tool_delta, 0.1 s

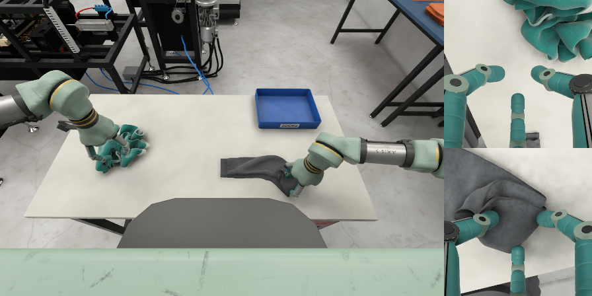R 262 641 259, -2 100 3, 58 4 -82, 51, tips 0 -34 147, 29 17 146, -29 17 147. L -344 521 320, 0 100 0, -42 0 91, 36, tips 0 26 147, 23 -13 146, -22 -13 147. Base. Head 0 57. Camera 1504, 0 84 54, 100 0 0

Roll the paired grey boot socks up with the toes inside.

R500499502500500500501t500500500i500500500m500500500 L500500500500500500501t500500500i500500500m500500500 B500500500
